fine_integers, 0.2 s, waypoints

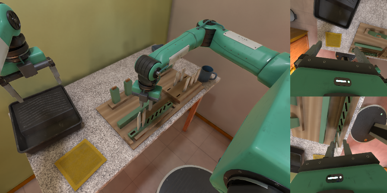R 477 27 185, 0 0 -100, -91 -41 0, 28. L 680 320 352, 0 0 -100, 0 -100 0, 110. Camera 201 340 701, 45 -50 -74, -72 -70 3
47708,2690,18463,26411,-17006,-13,2842,67974,32030,35216,31408,25,-33,11000

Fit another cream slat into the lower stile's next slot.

47675,-1186,19406,25941,-17683,-26,2842,67977,31955,35222,31425,25,-17,11000
